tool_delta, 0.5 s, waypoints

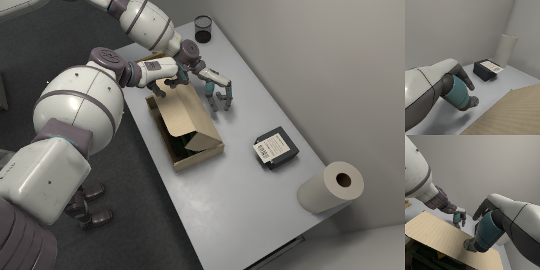R -95 669 498, 23 97 10, 88 -25 40, 41, tips 21 16 153, 22 100 154, 9 54 93. L 74 883 556, 11 77 -63, -99 9 -7, 9, tips 21 -37 154, 23 -80 155, 9 -54 93. Base. Camera 992, 0 90 44, 100 0 0

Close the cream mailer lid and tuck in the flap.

R500461531500501500499t500500500i500501500m500500500 L497509512500500500491t500492500i501510500m500500498 B500501500
